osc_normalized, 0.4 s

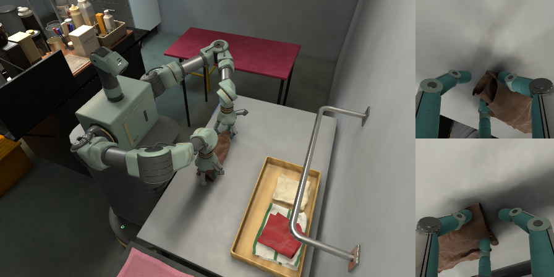R 416 -8 801, -1 0 -100, -83 -56 1, 48, tips 0 -31 147, 28 16 147, -28 16 147. L 397 266 801, 0 0 -100, 90 -44 0, 47, tips 0 32 146, 28 -16 147, -27 -16 147. Base. Camera 735 -611 1769, -31 61 -73, 91 41 -4

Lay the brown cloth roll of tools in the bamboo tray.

[-0.002, 0.020, -0.002, 0.000, 0.000, 0.000, 0.59, 0.000, 0.045, 0.000, -0.046, -0.026, 0.000, 0.035, -0.020, 0.000, 0.002, -0.021, -0.003, 0.000, 0.000, 0.000, 0.54, 0.000, -0.037, 0.000, -0.034, 0.014, 0.000, 0.035, 0.013, 0.000, 0.000, 0.000, 0.000]
